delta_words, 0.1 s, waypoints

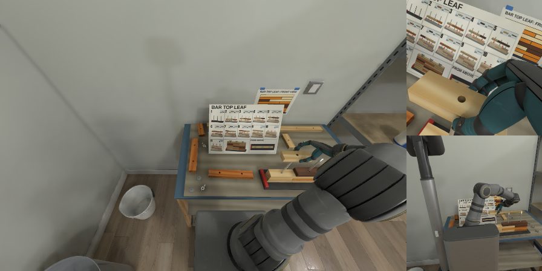R 403 472 328, -50 87 2, 0 -2 100, 35, tips 12 14 104, 18 62 106, 4 62 105. Base. Head 0 47. Camera 713, 0 73 68, 100 0 0

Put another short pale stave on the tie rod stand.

R down 8 near 1 tipright 1 close 15t502515498i500490498m500495499 B500501500 E499500
